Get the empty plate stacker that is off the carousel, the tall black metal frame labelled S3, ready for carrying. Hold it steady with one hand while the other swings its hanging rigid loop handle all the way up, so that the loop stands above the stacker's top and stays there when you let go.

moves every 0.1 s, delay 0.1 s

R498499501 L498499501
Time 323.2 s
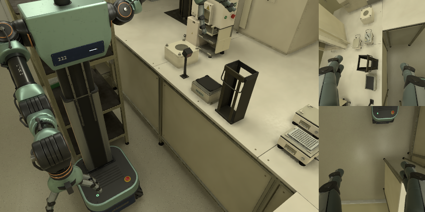C542 R435673340500600500583500555127t500425646i512574647m488574647e393641402 L556595488556580479424540449126t500575645i512426647m488426647e510573576

R498496501 L498496501e499495499
R498489501e501488499 L498489501e499488499
R499481500e501480499 L498480501e499479499
R499475500e501475499 L498475501e498473499
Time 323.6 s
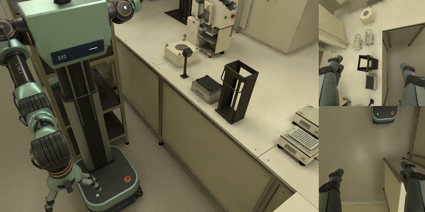C542 R435670340500600500583500555127t500425646i512574647m488574647e393639402 L556593488556580479424540449126t500575645i512426647m488426647e510571576

R498476501e500475499 L497476501e499475499
R498481501e500480500 L497481501e502482499
R498490501 L498490501e502490499
Le500495499
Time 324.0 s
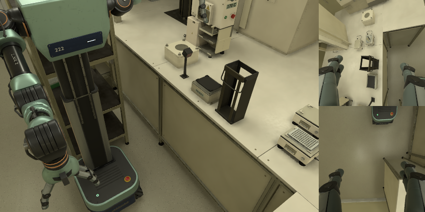C542 R435662340500600500583500555127t500425646i512574647m488574647e393630402 L556584488556580479424540449126t500575645i512426647m488426647e510562576

hold
hold
hold
hold
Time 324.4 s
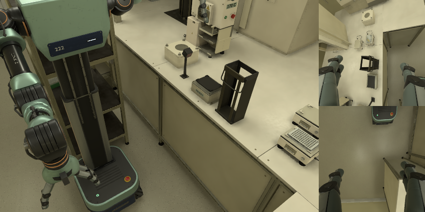C542 R435662340500600500583500555127t500425646i512574647m488574647e393629402 L556584488556580479424540449126t500575645i512426647m488426647e510562576

L498499502
L502500502498498501500
L507501501495496503500
L511503502493493506500
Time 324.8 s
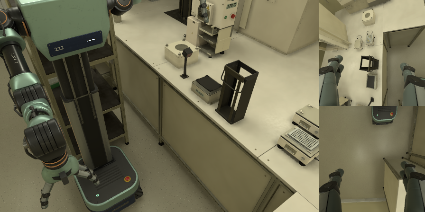C542 R435662340500600500583500555127t500425646i512574647m488574647e393629402 L557584488556580478424538447126t500575645i512426647m488426647e511563575

L515506503491490508500
L519509504490488511500
L521514503489486513500
L522520503489485515500
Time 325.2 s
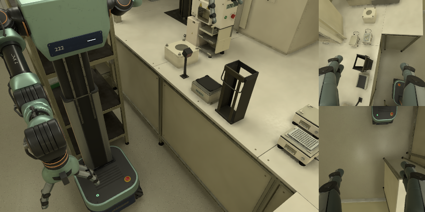C542 R435662340500600500583500555127t500425646i512574647m488574647e393629402 L564587489548584475429520433126t500575645i512426647m488426647e516572573

L521526502489484517500
L520531500490483519500e515538483
L517536499492483519500e512535481
L512539497493484520500e511538478
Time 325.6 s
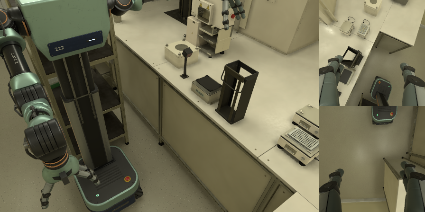C542 R435662340500600500583500555127t500425646i512574647m488574647e393629402 L573599489532590471445492417126t500575645i512426647m488426647e523587567

L507541495494485521500
R498499500 L503539494496487520500
L500537492498489518500
L497533492499491515500
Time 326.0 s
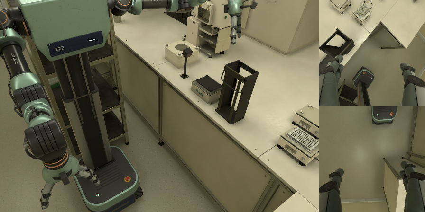C542 R435662340500600500583500555127t500425646i512574647m488574647e393629402 L577616486511594468468473409126t500575645i512426647m488426647e527601558

L495527492499493512500
L495519495500495509500
L495511497500497506500
hold
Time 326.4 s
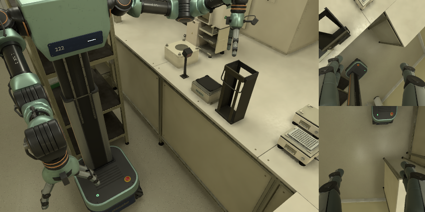C542 R435662339500600500583500555127t500425646i512574647m488574647e393629402 L576627482498595467482468407126t500575645i512426647m488426647e528610551

L497500501
hold
L498499501500500500500
Rt500502500i500498500m500498500 L498499502t500497500i500503500m500503500
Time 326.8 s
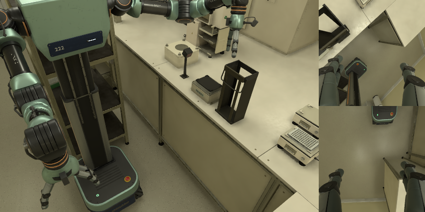C542 R435662340500600500583500555127t500425646i512574647m488574647e393629402 L576627482497595468483468407126t500575645i512426647m488426647e528611550

Rt500504501i500497501m500497501 L501502504500498501500t500496501i500503501m500503501
Rt500501500i500499500m500499500 L504506508501496502500t500499500i500501500m500501500
Rt500502501i500499501m500499501 L509511514502492503500t500498501i500502501m500502501
Rt500510503i500492502m500492502 L513515518502490504500t500489503i500509502m500509502
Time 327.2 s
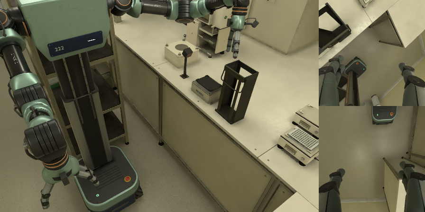C542 R435662339500600500583500555127t500428646i512572647m488572647e393629402 L577629484496595468487468406126t500572646i512428647m488428647e528611551

Rt500504499i500496499m500496499 L515518522503489504500t500496500i500504500m500504500
Ri500496499m500496499 L515519523503489504500i500502499m500502499
Rt500499498 L514519524503488504500t500501497i500500498m500500498
Rt500502499i500497499m500497499 L513519525503488504500t500497499i500502499m500502499
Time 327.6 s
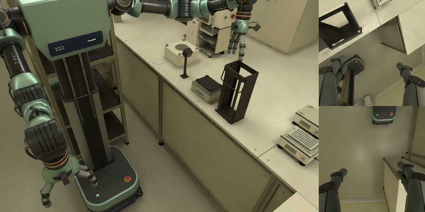C542 R435662340500600500583500555117t500433646i512566647m488566647e393629402 L585637493495596471504471404117t500567646i512434647m488434647e527610553

Rt500503500i500496500m500496500 L512518526504488504500i500504499m500504499
Rt500504500i500496500m500496500 L511518527504488504500t500496500i500505500m500505500
Rt500504500i500496500m500496500 L510518528504488504500t500497500i500505500m500505500
Rt500506500i500496500m500496500 L510518529504488503500t500495500i500505500m500505500
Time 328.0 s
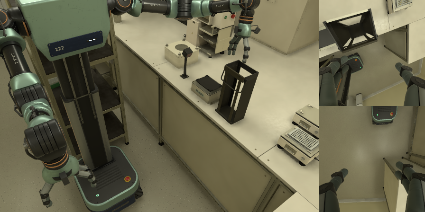C542 R435662339500600500583500555109t500436646i512562647m488562647e393629402 L590645503493596475523477405108t500563646i512438647m488438647e527610555

R498499501t500508500i500496500m500496500 L509517531505488503500t500493500i500505500m500505500
Rt500504500i500496500m500496500 L507516531505489503500t500496500i500505500m500505500
Rt500506500i500496500m500496500 L506516532504489503500t500493500i500505500m500505500
Rt500502500i500493500m500493500 L506515532504488502500t500497500i500505500m500505500
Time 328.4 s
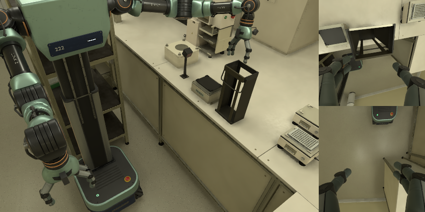C542 R435662340500600500583500555097t500443646i512557647m488557647e393629402 L595653516492597479539484409096t500557646i512444646m488444646e526609556

Rt500507500i500495500m500495500 L504513529505489502500t500493500i500505500m500505500
Rt500503500i500495500m500495500 L501509523504492501500t500497500i500505500m500505500
Rt500501500i500495500m500495500 L500507517503494501500t500493500i500505500m500505500
Rt500500499 L499504513502496501500t500499500i500505500m500505500
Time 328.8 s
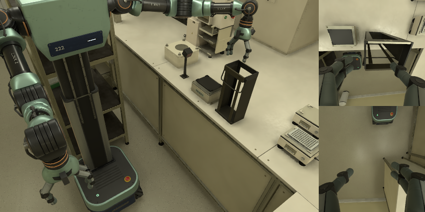C542 R435662340500600500583500555086t500448646i512551647m488551647e393629402 L598659527492598484552490415084t500551646i512450646m488450646e526609558

Rt500502500 L498501507501498500500t500499500
Rt500503500 Lt500499500
Rt500504500i500496500m500496500 Lt500497499
Rt500501500i500499500m500499500 Lt500496500i500505500m500505500
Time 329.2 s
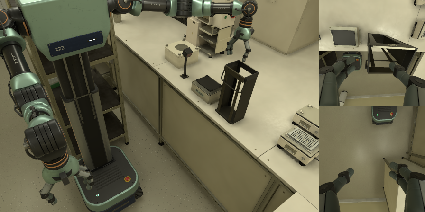C542 R435662340500600500583500555081t500450646i512548647m488548647e393629402 L598660530492598485554492416078t500549646i512454646m488454646e526608558

Rt500503500i500497500m500497500 Lt500499500i500501500m500501500
Rt500500501i500501500m500501500 L497499501
R498499501t500500501
R497499501t500499500
hold
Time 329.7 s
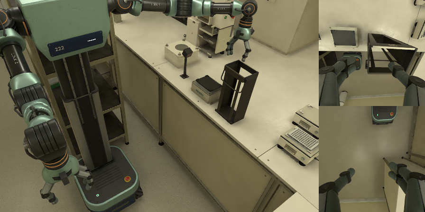C542 R435662340500600500583500555079t500451646i512547647m488547647e393629402 L598660530492598485554492416075t500547646i512455646m488455646e525608558

R497499501
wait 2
L495504502499500500500t500499500i500502500m500502500
L494510502498500499500t500498500i500503500m500503500
L495519503497500498500t500489500i500509500m500509500
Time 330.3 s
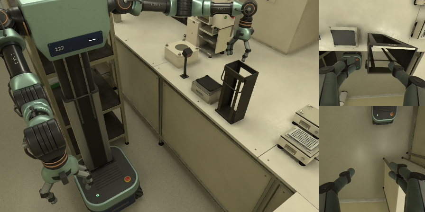C542 R435662340500600500583500555079t500451646i512547647m488547647e393630402 L598660530491598484554491416075t500547646i512455646m488455646e525608559

L496525503496500497500t500496500i500505500m500505500
L496530502496500497500t500495500i500505500m500505500
L497531501496500497500t500495499i500504500m500504500
L497531500495500497500t500486498i500510499m500510499
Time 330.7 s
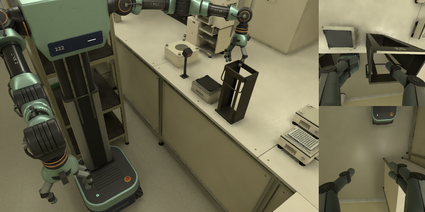C542 R435662340500600500583500555079t500451646i512547647m488547647e393630402 L597671530495598480554486417062t500541646i512462646m488462646e523607564

L497529501495500497500t500495500i500505500m500505500
L497525501496500498500t500498500i500502500m500502500
L497519501497499498500t500494499i500506499m500506499
L497513501t500497500i500503500m500503500
